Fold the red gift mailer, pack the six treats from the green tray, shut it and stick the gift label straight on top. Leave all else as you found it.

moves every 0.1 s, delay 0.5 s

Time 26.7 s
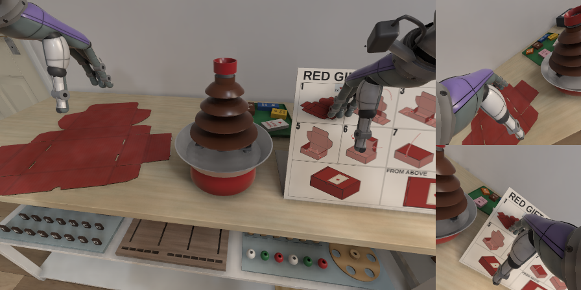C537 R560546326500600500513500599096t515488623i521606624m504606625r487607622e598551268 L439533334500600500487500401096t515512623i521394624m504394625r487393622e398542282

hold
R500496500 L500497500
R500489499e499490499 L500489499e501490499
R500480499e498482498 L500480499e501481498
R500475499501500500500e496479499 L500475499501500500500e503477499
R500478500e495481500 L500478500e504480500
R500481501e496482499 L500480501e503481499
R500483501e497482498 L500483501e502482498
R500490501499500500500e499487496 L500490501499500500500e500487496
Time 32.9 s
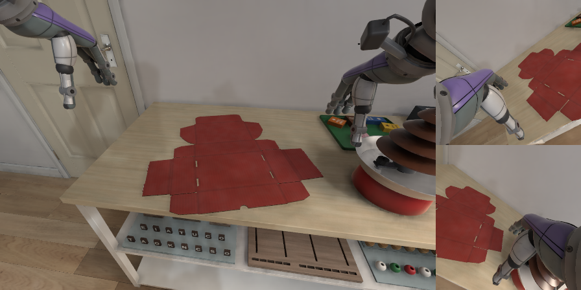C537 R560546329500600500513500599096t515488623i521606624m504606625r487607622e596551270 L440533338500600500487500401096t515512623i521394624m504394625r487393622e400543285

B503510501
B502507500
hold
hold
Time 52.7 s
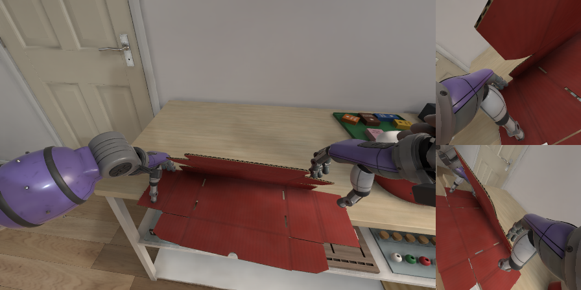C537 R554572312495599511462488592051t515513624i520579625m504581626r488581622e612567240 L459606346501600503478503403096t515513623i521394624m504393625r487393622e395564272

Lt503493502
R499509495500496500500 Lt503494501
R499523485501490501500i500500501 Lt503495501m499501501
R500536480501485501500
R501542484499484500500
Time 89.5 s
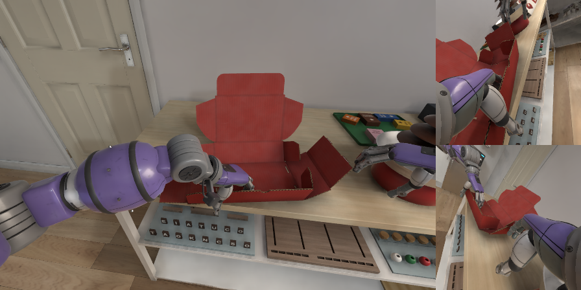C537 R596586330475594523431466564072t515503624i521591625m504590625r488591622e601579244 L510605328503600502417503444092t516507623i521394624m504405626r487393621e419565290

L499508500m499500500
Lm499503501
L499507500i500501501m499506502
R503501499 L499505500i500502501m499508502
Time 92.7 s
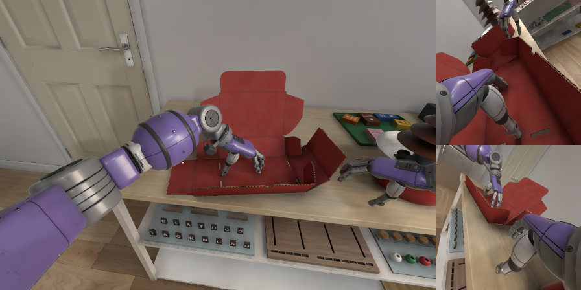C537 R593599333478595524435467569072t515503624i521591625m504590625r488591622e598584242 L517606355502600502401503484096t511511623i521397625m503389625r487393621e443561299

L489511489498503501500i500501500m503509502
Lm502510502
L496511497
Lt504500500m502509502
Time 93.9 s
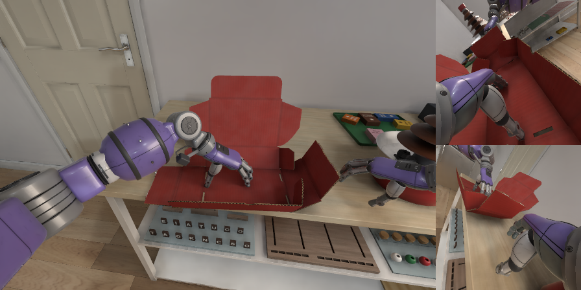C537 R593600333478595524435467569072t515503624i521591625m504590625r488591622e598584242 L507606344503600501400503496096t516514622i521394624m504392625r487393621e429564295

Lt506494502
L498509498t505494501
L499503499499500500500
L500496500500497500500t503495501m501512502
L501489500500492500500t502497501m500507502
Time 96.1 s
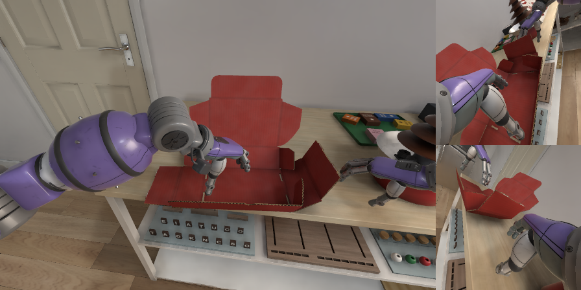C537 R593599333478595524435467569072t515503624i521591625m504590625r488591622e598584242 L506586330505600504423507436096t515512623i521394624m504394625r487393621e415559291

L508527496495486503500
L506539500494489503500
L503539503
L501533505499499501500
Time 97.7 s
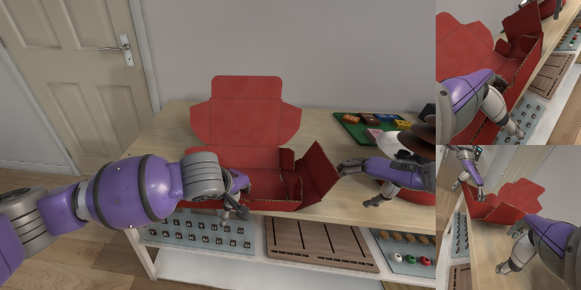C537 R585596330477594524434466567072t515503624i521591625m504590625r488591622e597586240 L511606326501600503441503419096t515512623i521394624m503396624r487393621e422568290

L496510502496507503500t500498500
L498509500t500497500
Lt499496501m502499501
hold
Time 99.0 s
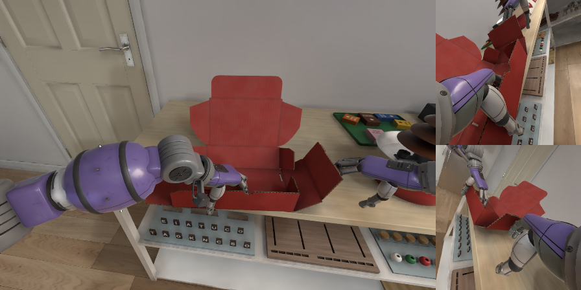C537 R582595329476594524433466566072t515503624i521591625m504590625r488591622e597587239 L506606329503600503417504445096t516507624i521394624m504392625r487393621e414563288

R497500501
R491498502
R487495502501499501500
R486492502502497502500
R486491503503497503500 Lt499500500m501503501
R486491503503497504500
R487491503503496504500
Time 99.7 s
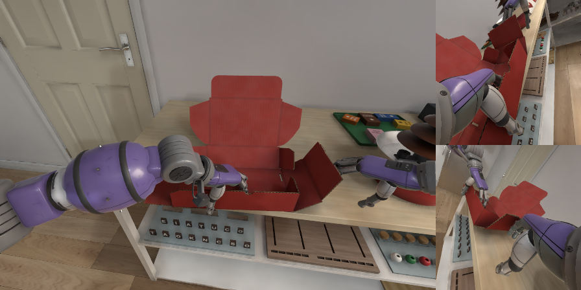C537 R581594329476594524433466566072t515503624i521591625m504590625r488591622e597587239 L506606329502600503417504445096t516507624i521394624m504392625r487393621e414563288

R487491503504496504500 Lm501503502
R487492503504496505500 Lm502504502
R488493503503495505500 Lt500500499
R490494502503496503500
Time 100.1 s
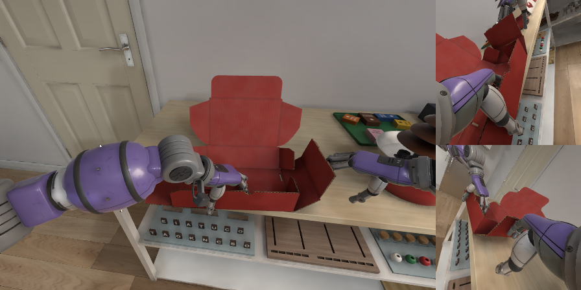C537 R574591330472592526432462563072t515503624i521591625m504590625r488591622e595588240 L506606329502600503417504445096t516507624i521394624m504392625r487393621e414563288

Ri501501500 Lt500501500m501504502
R499500501
Lm501505503
hold
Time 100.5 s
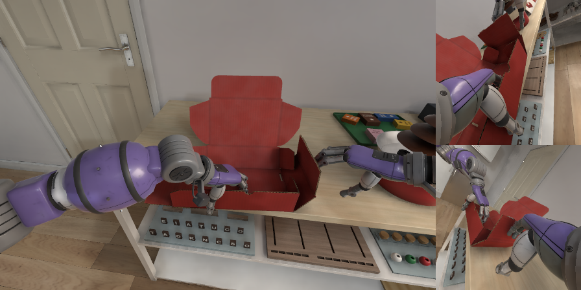C537 R569587331465589529431455557072t515503624i521590625m504590625r488591622e593589242 L506606329502600503417504445096t515507624i521394624m504392624r487393621e415563288

hold
R495498502500498501500t500506500i500496500m500495500r500496500
R489496503501496502500t500512500i500491500m500490500r500490500
R484496503501494502500t500513500i500489500m500488500r500488500 Lt500499500
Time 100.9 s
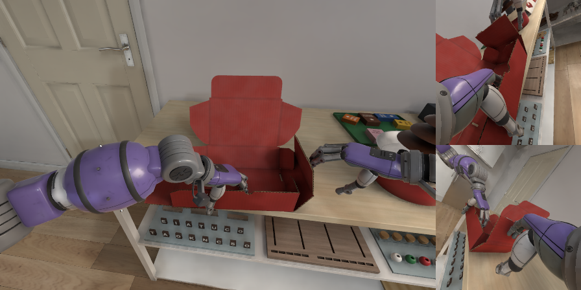C537 R566585331462588530431452553073t515503624i521590626m504590625r488591622e592589243 L506606329502600503417504445096t516509623i521394624m504392625r487393621e415563288

R482497503501493502500t500512500i500489500m500488500r500488500
R481498504501494502500t500510500i500488500m500489500r500488500 Lm502505502
R482499504501495502500t500502500i500498500m500499500r500494500
R483501503501494502500t501516497i500491498m500495499r500495500
R485502503501494502500t503531490i500483495m500490497
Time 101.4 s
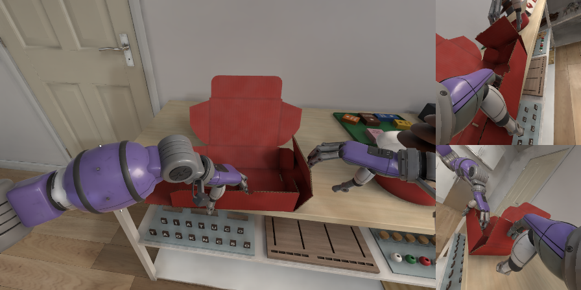C537 R564584331460587530430450551063t515508624i521586626m504586625r488587622e591589245 L506606329503600503417504445096t516508623i521394624m504393626r487393621e414563288

R487502503501494502500t504540484i499477493m500486496
R489501503501495502500t503527488i499483495m500489497 Lt499500499
R492501503501495502500t497476508i500514505m500506503 Lm501506501
R494501503501495502500t498473509i501512504 Lt499501500
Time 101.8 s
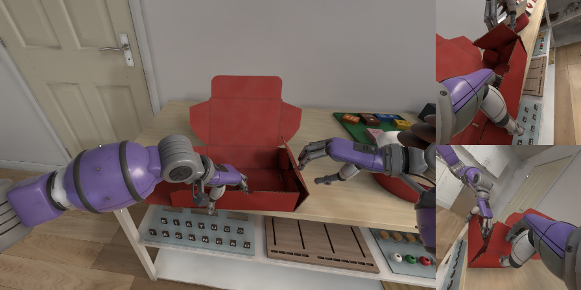C537 R556583332455585527427447544037t515521624i521572625m504573625r488572622e588589248 L506606329503600503417504445096t516507624i521394624m504393626r487393621e414563288

R495500503501496503500
R496500503501496502500i501506501 L499509498
R498500503500496501500i500505501
R499501503i500504500
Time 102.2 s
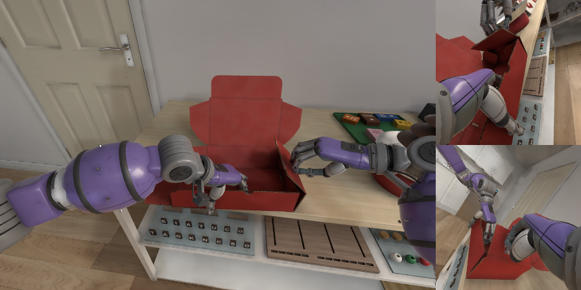C537 R550583333450583524425445536000t517551615i520558622m504561622r488570622e585589251 L506606329503600503417504445096t516507623i521394624m504393626r487393621e414563288

Lt500499500
R500501501500500500500
R500500501 Lm501506503
Ri500500501
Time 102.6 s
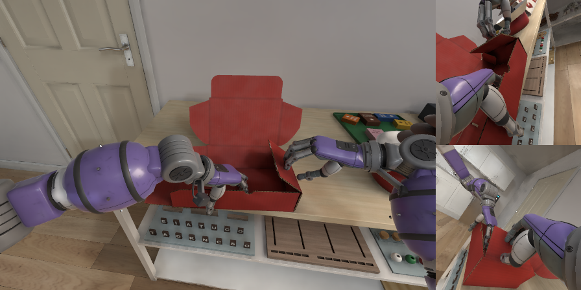C537 R547583334446581522425441530030t515524624i521569625m504570626r488570622e584588254 L506606329503600503417504445096t515509623i521394624m504393625r487393621e414563288

Ri500499500
hold
R500503501
R500506502499500499500
R501509502i500499500
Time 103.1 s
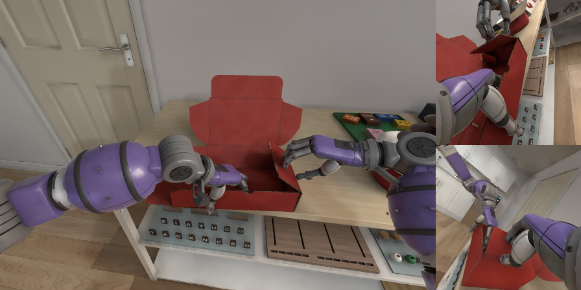C537 R547583335445581521424441529032t515523624i521572625m504570626r488570622e583588255 L506606329503600503417504445096t515508623i521394624m504393625r487393621e415563288

R501510502500499499500 Lm502506502
R500509501500499499500
R499506501499500499500i500498500
Rt499495502
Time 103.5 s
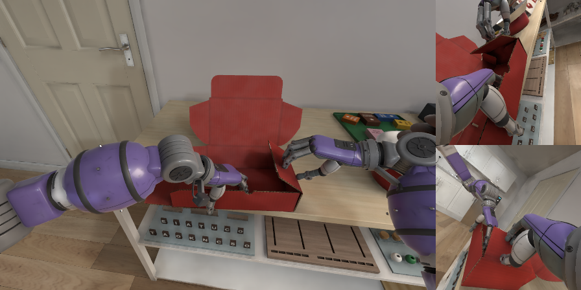C537 R547583335445581521424441529032t515524624i521571625m504570626r488570622e583588255 L506606329503600503417504445096t515508623i521394624m504393626r487393621e414563288

Rt499494502
Rt499493502 Lt501500500m502507501
L499507499497501502500t500494502i500507501m501507500r500505500
Rt499491501i500499500 L500502499499500501500t500495501m500506500
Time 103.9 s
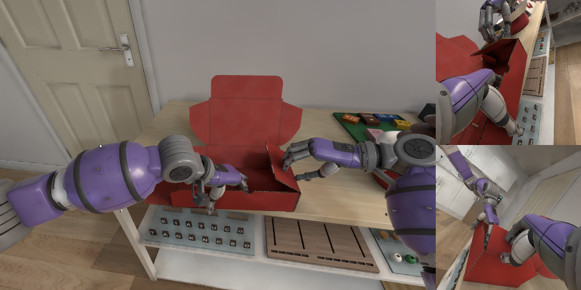C537 R547585335446582520423442528028t516527623i521571625m504570626r488570622e583587256 L506606329503600503417504445096t515508623i521394624m504393626r487393621e414563289

L501495499499497501500t499496501i500505501r500505500
Rt498490501 L504488498498491502500t499500500m500506501r500504500e506493506
Rt498489502 L507482496497486502500t499502500
L507481496498484502500m500502500
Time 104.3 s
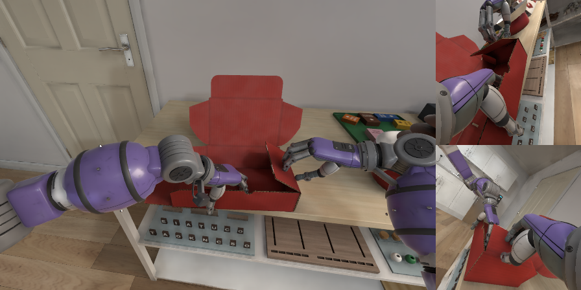C537 R547585335446582520423443529027t515528624i521570625m504570626r488570622e584587256 L506606330503600503417504445096t516508623i521394624m504393625r487393621e414563289

Rt498488502 L505479497498488501500t500501500
Rt498488501 L501476500499497501500
Rt497487501 L499473502499502501500
Rt497486501i500501500 L498472503500504500500
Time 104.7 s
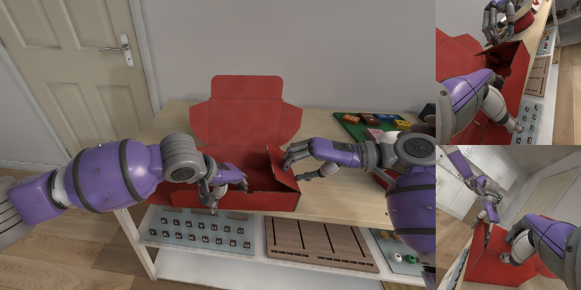C537 R547585335446582520423443529028t516527624i521569625m504570626r488570622e584587255 L507603328502600502422503437088t515504624i521401625m504400626r487400621e415563289

L491476504
Rt497486501 L476483507501498499500
Rt497485501 L464489509501495499500
Ri501502500 L461491510501493499500e468491484
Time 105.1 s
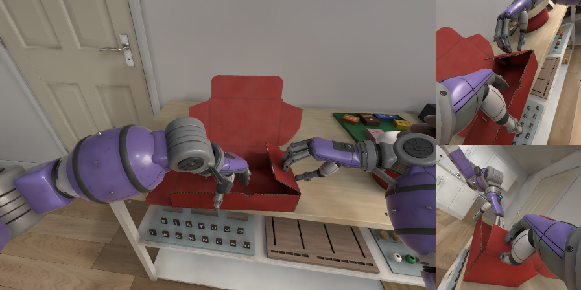C537 R547585335446582520423443529028t516527624i521569625m504570626r488570622e584587255 L508593327500600500431500428089t515505624i521401625m504401625r487401621e419560292

Rt497484502 L461492510501493499500e468490482
L461492510502493498500
Rt497484501 L461492509502493498500
Rt497483501i500501500 L461492509501493499500
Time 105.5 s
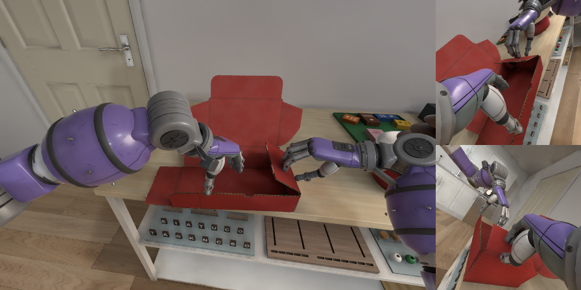C537 R547585335446582520423443529028t516526624i521569625m504570626r488570622e583587255 L503584329501600501430501429089t515505624i521401625m504401625r487401621e415555292

Ri499501500 L463491514501492499500
L468489524502490499500
Rt497483501 L473489530503490499500
Rt497483501 L473488533503489499500
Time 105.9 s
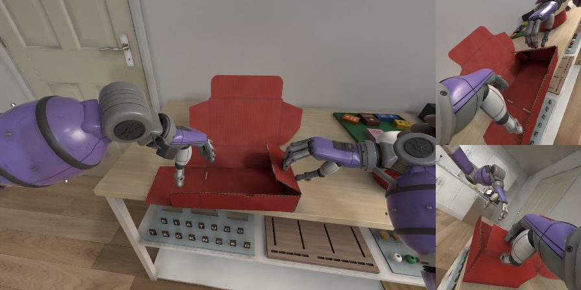C537 R547584335446582520423443529029t515525624i522570625m504570626r488570622e584587255 L484580333503600504438506421089t515505624i521401625m504401625r487401621e402551284

L478490536502490499500
Ri500500501 L490494543500494500500e515496517
R500508501t497483501 L500499548498497501500
L504499552498498502500
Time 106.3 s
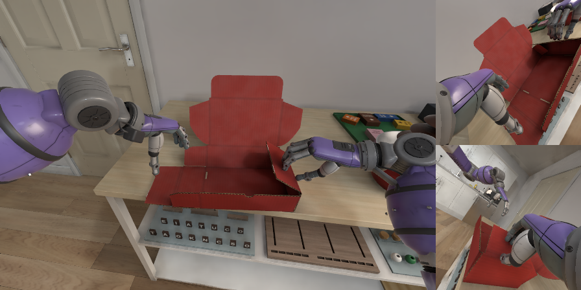C537 R547584335446582520423443529030t515525624i521570625m504570626r488570622e584587256 L471576339504600507448508415089t515505624i521401625m504401625r487401621e394548277

Rt497482501 L504500550498499502500
L503500550498499501500
L503500540498499501500
L502500520
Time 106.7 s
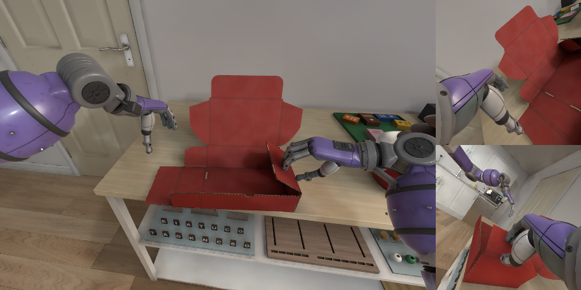C537 R547584335446582520423443529030t515524624i521570625m504570626r488570622e584587256 L462571358505599509460510409089t515505624i521401625m504401625r487401621e396546280

L501500506
hold
Ri501501500
Ri501501499
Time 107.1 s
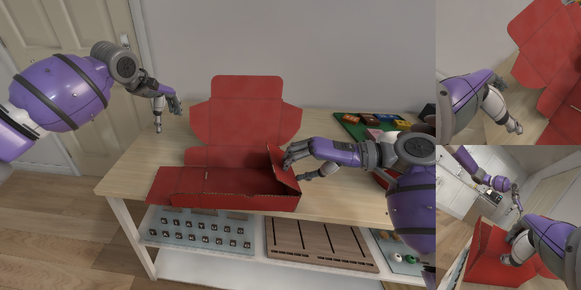C537 R547584335446582520423443529030t515524624i521570626m504570626r488570622e584587255 L463571379503600504461505408089t515505624i521401625m504401625r487401621e412544293

hold
L501502503
hold
Rt499496500m500499499
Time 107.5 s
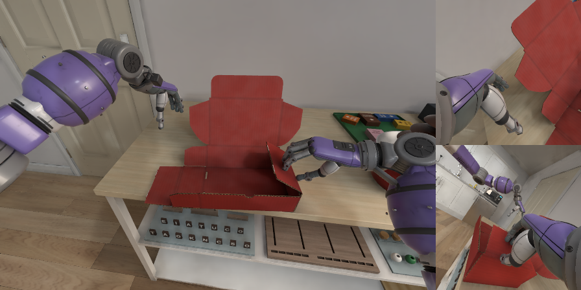C537 R547584335446582520423443529031t515524624i521570626m504570626r488570622e584587256 L463571382502600504462505408089t515505624i521401625m504401625r487401621e416543296

Rt500506499i499497500m500497499
Rt501512497i499493499m500496498
Rt501512497i499492498m500496499
Rm500497499r500494500
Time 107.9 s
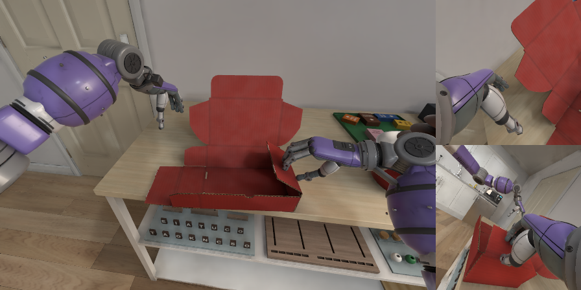C537 R547584335446582520423443529031t515524624i522570625m504570626r488570622e584587256 L463571382502600505462505408089t515505624i521401625m504401625r487401621e416543296

R499501500t500499500i500500501m500500501 L503501503
R499502500t499493502m500503501r500501500 L507502507
R499503500t498486503i501508502m500505501 L520502506
Rt499489503i501508502 L532501501
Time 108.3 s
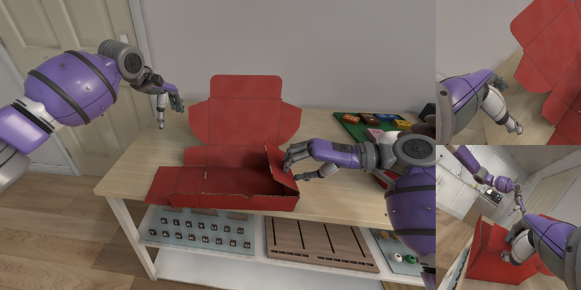C537 R547586335446582520423443529019t516533622i521567624m504567624r488570622e583587255 L463571382502600504462505408089t515505624i521401625m504401625r487401621e417543295

Rr500502500 L525500498
Ri500504501
L500500500
R499500500i500501499
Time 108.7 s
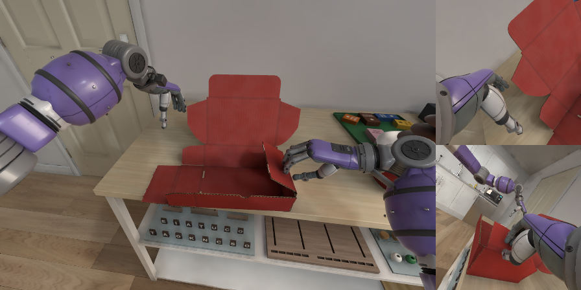C537 R547586335446582520423443529018t516533622i521565625m504567625r488567622e583588255 L465572384502600504462505408089t515505624i521401625m504401625r487401621e419543297

Ri500500499
Ri500499499 L501500500
R500500499i500498500 L504499499
Ri500498500 L509498496
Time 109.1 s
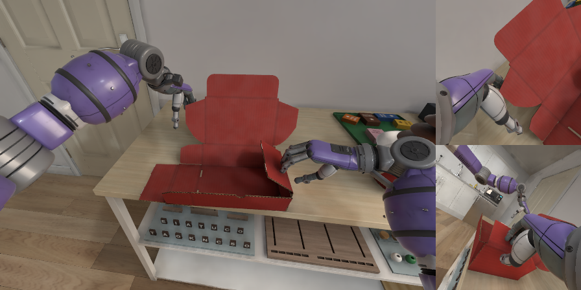C537 R547587335446582520423443529032t515524624i521572626m504570625r488570622e583588255 L473572384502600504462505408089t515505624i521401625m504401625r487401621e424543299

Ri500498500 L514497491
Ri500498500 L515496486
Ri500497500 L508493480
L502491475
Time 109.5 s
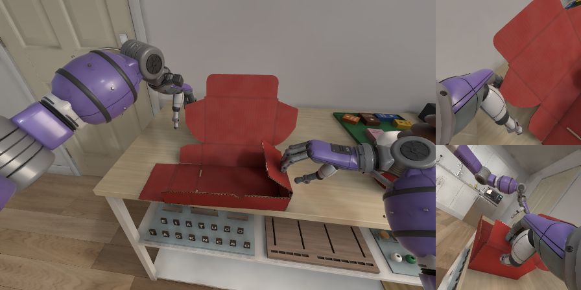C537 R547587335446582520423443529033t515523625i521573625m504570625r488570622e583588255 L474572384502600504462505408089t515505624i521401625m504401625r487401621e424543299

L499490474
L499491473501500500500
L499493466505500498500
L498496459507500497500e467506480
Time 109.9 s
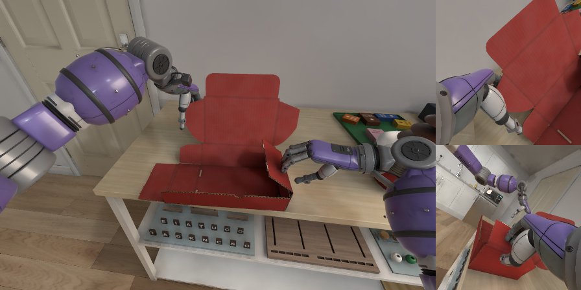C537 R547586335446582520423443529032t515523625i521571625m504570625r488570622e583588255 L479570379502600505462505408089t515505624i521401625m504401625r487401621e424543299

L497499456505501497500e471503481
L498502458501501499500e478503484
L498506458e481502485
L498508462
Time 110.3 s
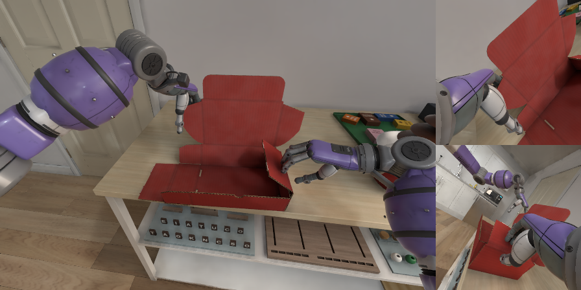C537 R547586335446582520423443529032t515523625i521570626m504570625r488570622e583588255 L479566367502600507462507408089t515505624i521401625m504401625r487401621e417544295

L499506478
L501503493i500501500
L501501500
R500500500i500501500
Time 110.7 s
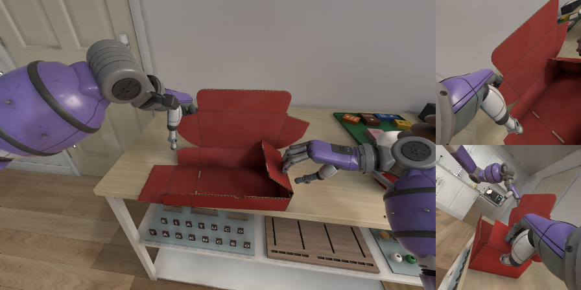C537 R547587334446582520423443529031t515523625i521569625m504570625r488570622e583588255 L478565349505599514462515409089t515505624i521401625m504401625r487401621e404546287

R499500500500499500500
R494499499500494500500
R490498498500490499500i500502500
R492500498499490495500
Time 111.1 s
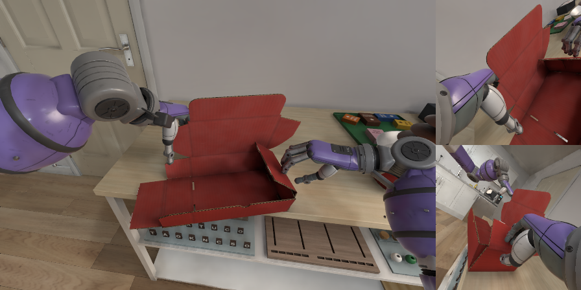C537 R547587335446582520423443529031t515523625i521568625m504570625r488570622e583588254 L478567341506599513462515409089t515505624i521402625m504401625r487401621e400547283

R495502499498491492500 Li500499500
R496504499498493490500
R496505499498493489500
R496507499498494490500
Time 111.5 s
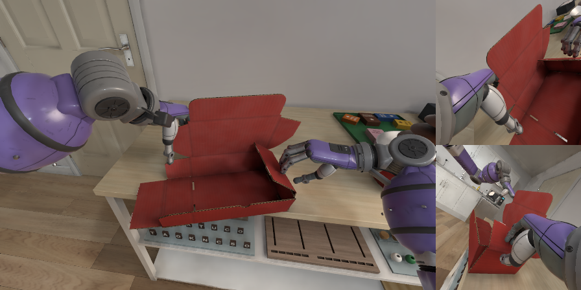C537 R546586334445582518422443526031t515523625i521569625m504570625r488570622e583587256 L478567341506599513462514409089t515505624i521402625m504401625r487401621e400547284

R496510499499495491500
R497512499499495490500i501498500
R497514498498496490500m500500501
R496519498498496491500i500497500
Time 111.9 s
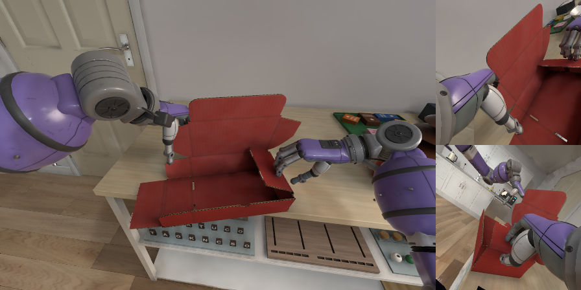C537 R543587333454588508413453515032t515523625i521571625m504570625r488571622e583583261 L478567341505599513462514409089t515505624i521401625m504401625r487401621e400547284

R497524498498496491500m501500503
R496529498497496490500m501501504
R496535498496496490500
R497540498496496490500m501501506
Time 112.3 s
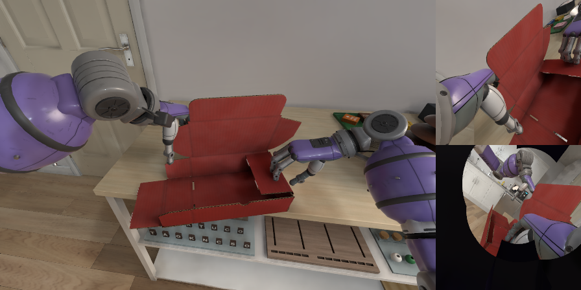C537 R543589333466594504407465509032t515523625i521572625m504570623r488571622e582579265 L478567341505599513462514409089t515505624i521401625m504401625r487401621e400547284

R498535500497497492500m501502505
R499516501499498494500
R498512500500498495500i500501500
R499507500500499497500t500502500m500498500r500498499
